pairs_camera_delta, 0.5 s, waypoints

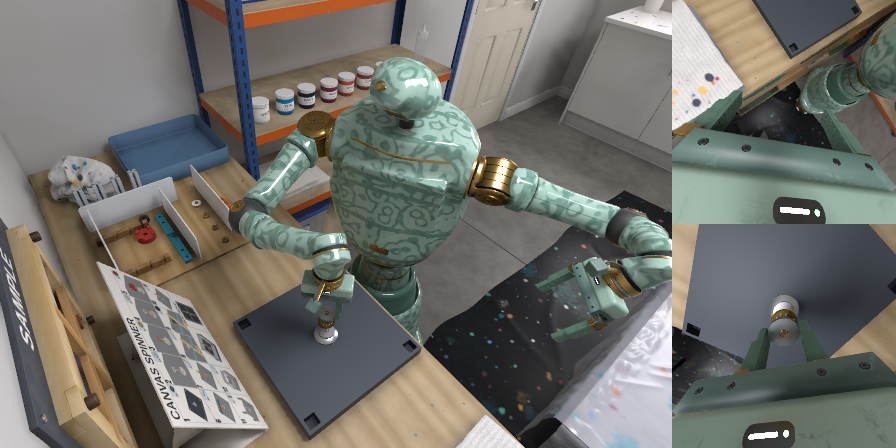R -22 208 952, -4 73 68, -99 -11 6, 41. L 434 173 810, -59 53 61, 13 -68 72, 110. Base. Camera 934, 4 -73 -68

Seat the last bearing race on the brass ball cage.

R: position x=-1 y=+20 z=+20 grip=-6 | L: position x=+0 y=+0 z=+0 | base forward=+0 left=+0 turn_left=+0.0
